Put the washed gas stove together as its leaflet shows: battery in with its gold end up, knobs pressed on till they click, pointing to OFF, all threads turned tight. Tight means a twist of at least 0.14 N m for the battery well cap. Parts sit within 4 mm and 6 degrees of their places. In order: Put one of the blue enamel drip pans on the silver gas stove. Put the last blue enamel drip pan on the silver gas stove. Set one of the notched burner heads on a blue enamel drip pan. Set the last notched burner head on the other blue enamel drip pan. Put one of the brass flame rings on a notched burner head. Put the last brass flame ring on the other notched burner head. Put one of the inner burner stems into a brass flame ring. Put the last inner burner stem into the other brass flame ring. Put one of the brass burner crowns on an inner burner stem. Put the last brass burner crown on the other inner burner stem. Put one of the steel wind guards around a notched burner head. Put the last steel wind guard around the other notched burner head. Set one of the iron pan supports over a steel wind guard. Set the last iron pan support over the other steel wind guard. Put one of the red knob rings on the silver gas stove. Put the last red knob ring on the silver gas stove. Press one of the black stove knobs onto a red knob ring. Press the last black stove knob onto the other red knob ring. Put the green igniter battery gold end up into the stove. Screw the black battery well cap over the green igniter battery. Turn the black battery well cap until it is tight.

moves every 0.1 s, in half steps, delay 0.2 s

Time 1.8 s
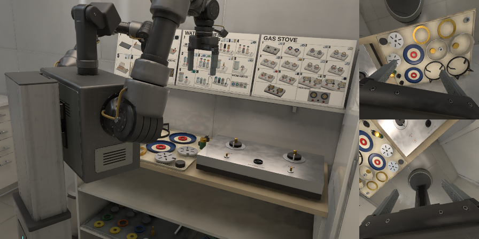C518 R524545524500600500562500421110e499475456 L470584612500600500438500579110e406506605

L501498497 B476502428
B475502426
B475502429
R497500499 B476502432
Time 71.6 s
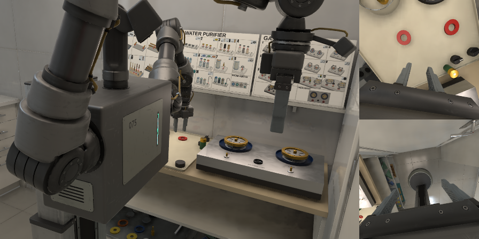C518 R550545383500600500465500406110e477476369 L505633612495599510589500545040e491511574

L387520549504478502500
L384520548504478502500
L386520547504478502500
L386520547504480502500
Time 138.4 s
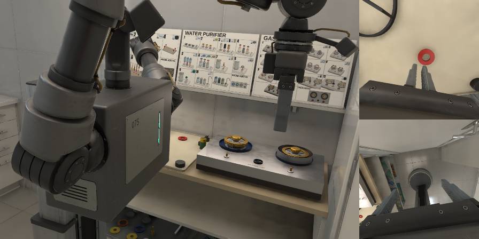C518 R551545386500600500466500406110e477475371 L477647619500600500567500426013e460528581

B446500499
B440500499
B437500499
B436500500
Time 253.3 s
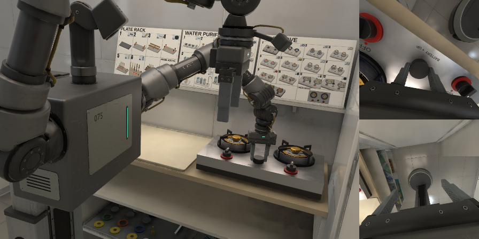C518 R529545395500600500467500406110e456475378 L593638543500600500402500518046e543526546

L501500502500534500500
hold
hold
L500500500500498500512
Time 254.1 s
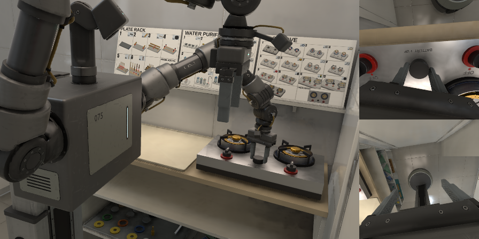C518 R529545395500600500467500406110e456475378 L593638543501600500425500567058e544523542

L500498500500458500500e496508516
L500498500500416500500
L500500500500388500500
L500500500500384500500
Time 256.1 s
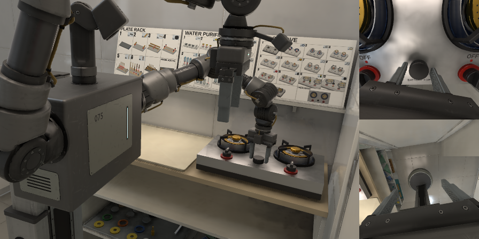C518 R529545395500600500467500406110e456476378 L593638544500600500584500445058e540539560

L500498500500428500500
L500498500500466500500
hold
L500500500500500500479
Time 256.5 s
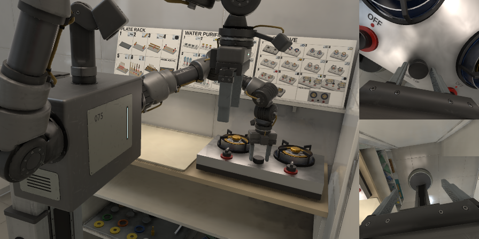C518 R529545395500600500467500406110e456476378 L593638544500600500600500503058e540541562

hold
hold
L502500499
L502500499500508500500
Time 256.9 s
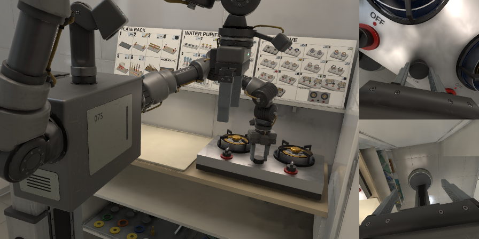C518 R529545395500600500467500406110e456476378 L593638544500600500600500504046e540541562

L502500499500542500500
L502502499500582500500
L502502499500606500500
L502502499500612500500
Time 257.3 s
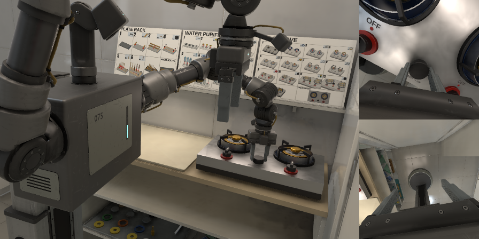C518 R529545395500600500467500406110e456476378 L593638544500600500599500487046e540541561

L500502500500612500500
L500502500500612500500
L500502500500614500500
L500502500500614500500
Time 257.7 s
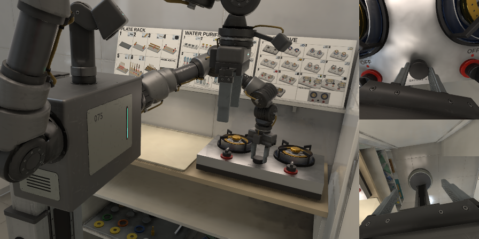C518 R529545395500600500467500406110e456476378 L593638544500600500565500424046e541537559

L500502500500612500500
L500502500500610500500
L498502501500612500500
L499502503500612500500
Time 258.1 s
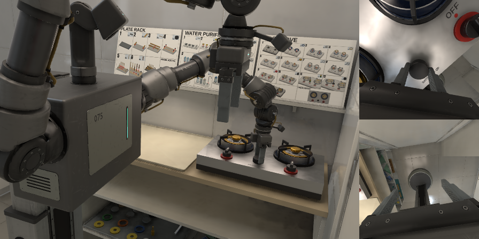C518 R529545394500600500467500406110e456476378 L593638543500600500485500401046e542532554

L499502503500612500500
L499502503500610500500
L499502503500612500500
L500502504500612500500
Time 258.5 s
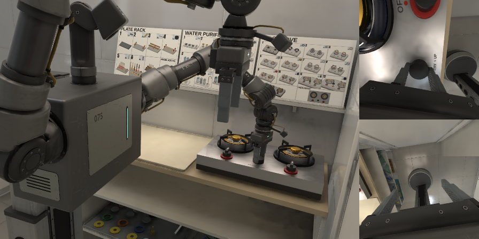C518 R529545394500600500467500406110e456476378 L593638543500600500421500439046e543528549

L502502503500614500500e503494489
L502502503500612500500
L502502503500610500500e505494485
L502502503502604499500
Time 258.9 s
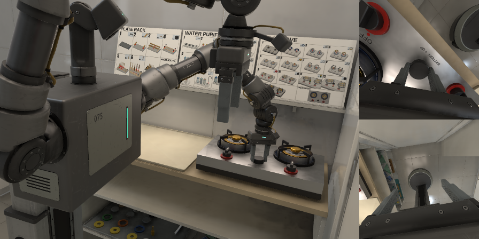C518 R529545394500600500467500406110e456476378 L593638543500600500400500500046e543526546

L502502503502570499500
L503502505502532499500
hold
hold
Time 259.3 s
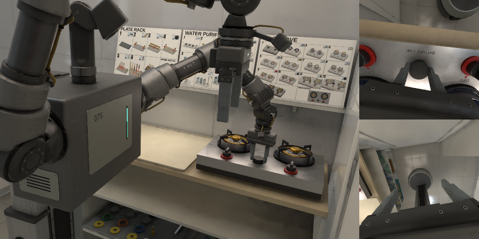C518 R529545394500600500467500406110e456475378 L593638543500600500416500555046e544524543

hold
L503502505502498499512
L503500505
hold
L503500501500498500500
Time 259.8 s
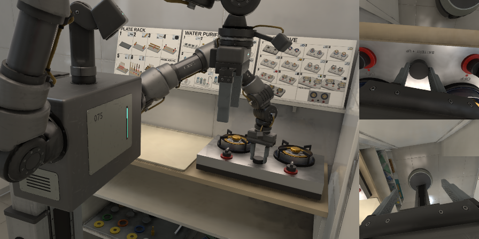C518 R529545394500600500467500406110e456475378 L593638543500600500417500556046e544524543

L502500499500474500500
L499498498500432500500
L499500498500398500500
L500500500500384500500
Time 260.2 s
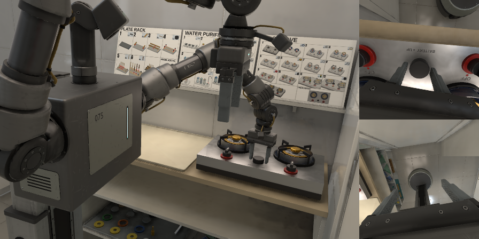C518 R529545395500600500467500406110e456475378 L593638544500600500415500552058e544524543

L500500500500382500500
L500500500500380500500
L499500498500380500500e493524532
L500500500500378500500
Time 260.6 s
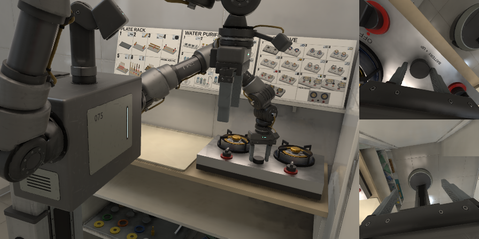C518 R529545395500600500467500406110e456475378 L593638544500600500404500472058e543528549

L500498500500380500500
L500500500500382500500
L500500500500380500500
L500500500500380500500
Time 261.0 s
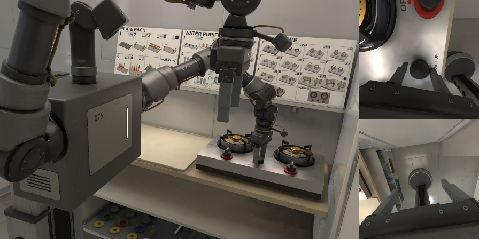C518 R529545395500600500467500406110e456475378 L593638544500600500445500416058e542531554

L499500498500380500500
L499500498500380500500
L500500500500382500500
L500498500500380500500e498524515
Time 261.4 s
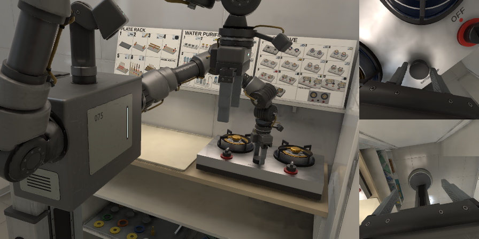C518 R529545395500600500467500406110e456475378 L593638544500600500523500403058e541535557

L500500500500380500500
L499500498500378500500
L500500500500406500500e500502500
L500500500500448500500
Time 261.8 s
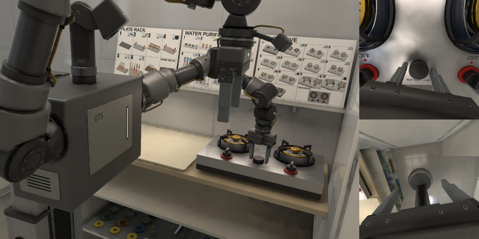C518 R529545395500600500467500406110e456476378 L593638544500600500586500449058e540539561

hold
hold
L500500500500500500479
hold
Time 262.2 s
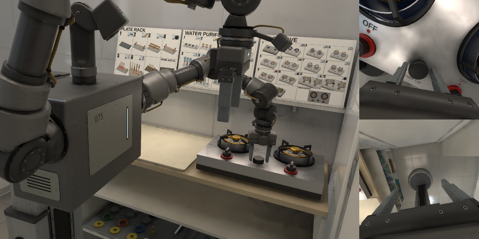C518 R529545395500600500467500406110e456476378 L593638544500600500600500490058e540540561

hold
hold
L502498499
hold
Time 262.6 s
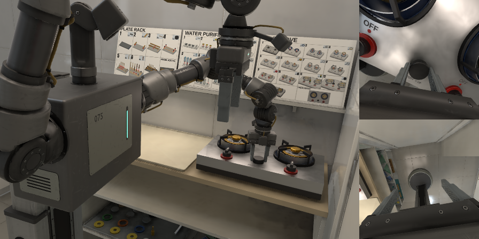C518 R529545395500600500467500406110e456476378 L593638544500600500600500490046e540540561

L502500499500524500500
L502500499500568500500
L502500499500604500500
L502500499500620500500
L500502500500620500500
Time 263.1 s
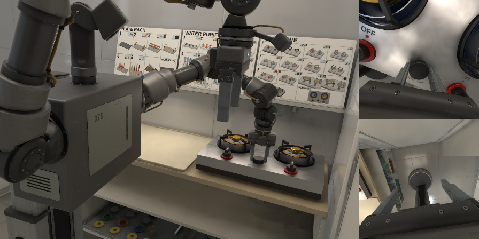C518 R529545395500600500467500406110e456476378 L593638544500600500596500473046e540539560

L500502500500620500500
L500502500500620500500e503484486
L500502500500620500500
L500502500500620500500
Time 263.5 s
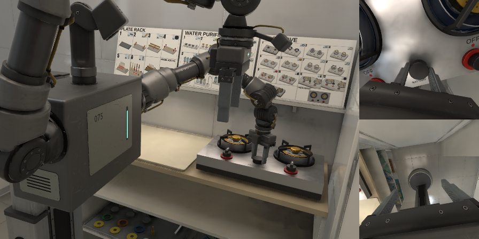C518 R529545394500600500467500406110e456476378 L593639543500600500538500408046e541534556

L498502501500622500500
L498502501500622500500
L499502503500622500500
L499502503500620500500
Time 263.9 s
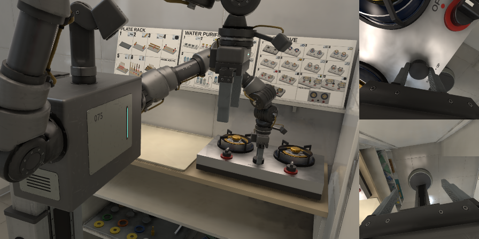C518 R529545394500600500467500406110e456476378 L593639543500600500470500405046e542531553

L499502503500620500500
L500502504500620500500e503492486
L500502504500622500500e502496492
L500502504500620500500e500500500
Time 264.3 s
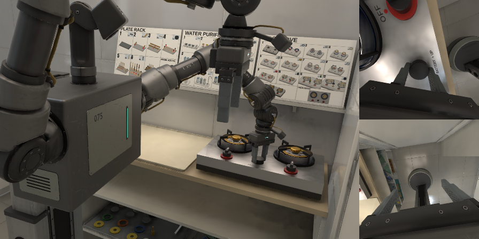C518 R529545394500600500467500406110e456476378 L593639543500600500410500456046e543527547

L502502503500620500500
L502502503500598500500
L503500501502560499500
L500500500
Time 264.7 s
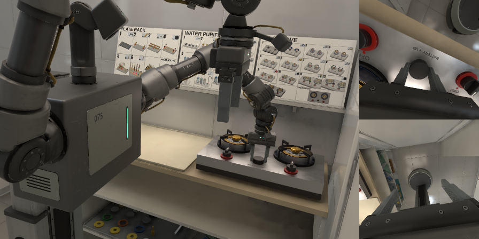C518 R529545394500600500467500406110e456476378 L593639543500600500405500532047e544526546

L499500498500508500500
hold
hold
L500500500500502500511
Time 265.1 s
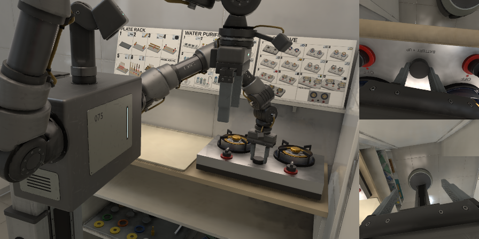C518 R529545395500600500467500406110e456476378 L593639544500600501416500555046e544525544

hold
hold
hold
L500498500
L499484498
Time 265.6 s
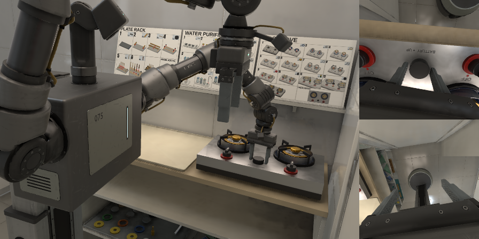C518 R529545395500600500467500406110e456476378 L593639544500600501417500555057e544525544

L498466497
L494438485
L484416470e467444499
L474406448e458442508
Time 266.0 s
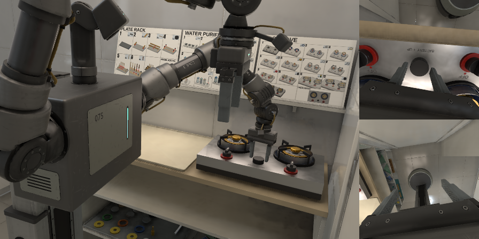C518 R529545395500600500467500406110e456476378 L593635543500600500417500556057e543523544

L467410433e459454517
L464416428e462464518
L466422432e469472514
L474440445e479482508
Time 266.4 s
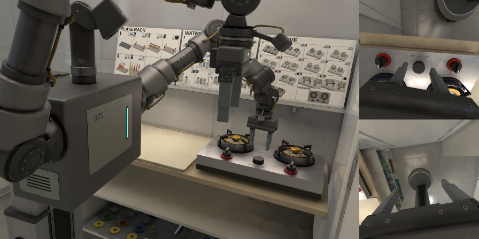C518 R529545394500600500467500406110e456475378 L588618533501600500417500556057e536513545

L482458462e488486503
L490480480
hold
hold
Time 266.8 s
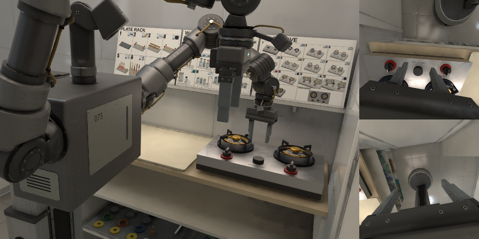C518 R529545394500600500467500406110e456476378 L584607524501600501417500556057e531508547

L500500500
hold
hold
hold
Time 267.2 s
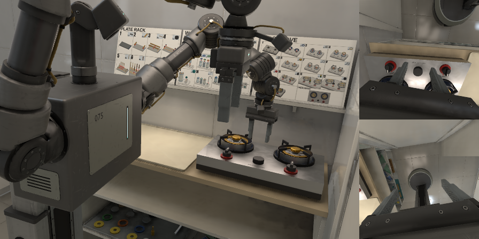C518 R529545395500600500467500406110e456475378 L584607523500600501417500555057e531508547

hold
hold
hold
hold
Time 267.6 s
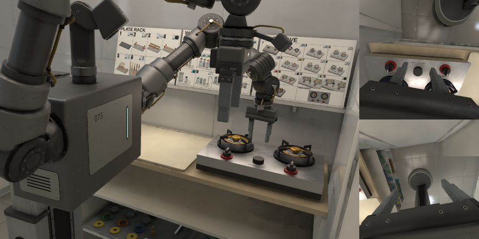C518 R529545395500600500467500406110e456475378 L584606523500600500417500555057e531508547

hold
hold
hold
hold
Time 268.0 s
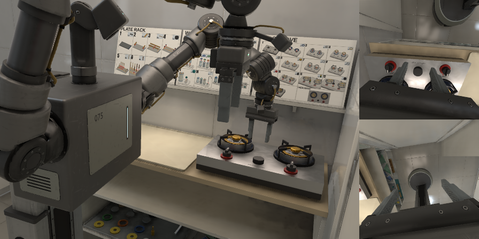C518 R529545395500600500467500406110e456475378 L584607523500600500417500555057e531508547

done
